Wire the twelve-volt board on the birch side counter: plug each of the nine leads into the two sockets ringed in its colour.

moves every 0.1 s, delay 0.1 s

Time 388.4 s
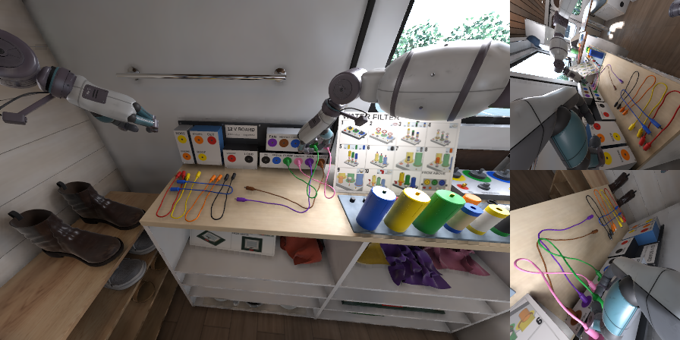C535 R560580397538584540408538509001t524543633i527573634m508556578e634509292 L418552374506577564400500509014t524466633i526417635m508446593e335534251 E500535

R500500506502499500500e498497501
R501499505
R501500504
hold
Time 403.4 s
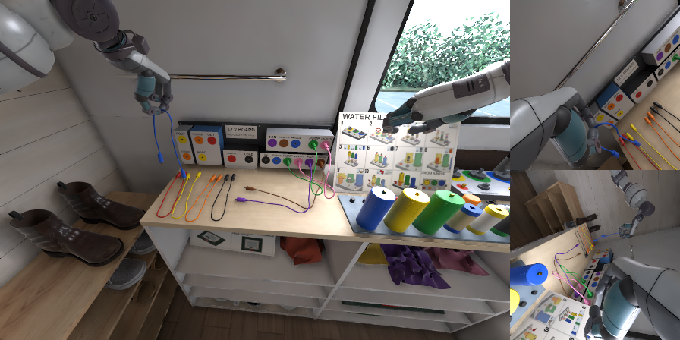C535 R595543353506576564400501509013t524535633i526582635m508554593e672532228 L429541378480598504479500402000t524450633i528433634m509444578e352521278 E500535

hold
hold
hold
hold
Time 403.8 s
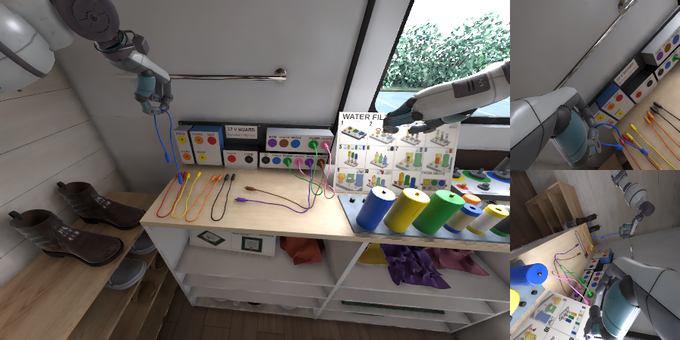C535 R595543353506576564400501509013t524535633i526582635m508554593e672532228 L429541378480598504479500402000t524450633i528433634m509444578e351521278 E500535

hold
hold
hold
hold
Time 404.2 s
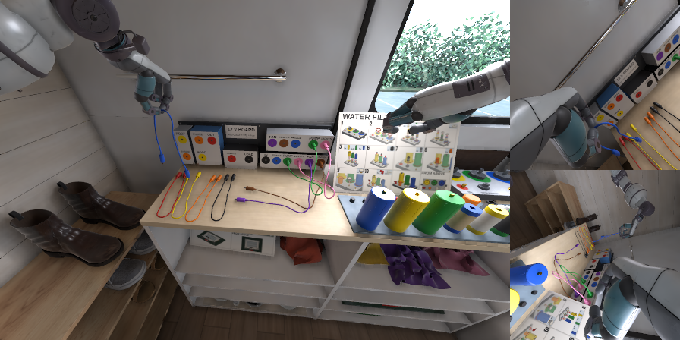C535 R595543353506576564400501509013t524535633i526582635m508554593e672532228 L429541378480598504479500402000t524450633i528433634m509444578e351521278 E500535

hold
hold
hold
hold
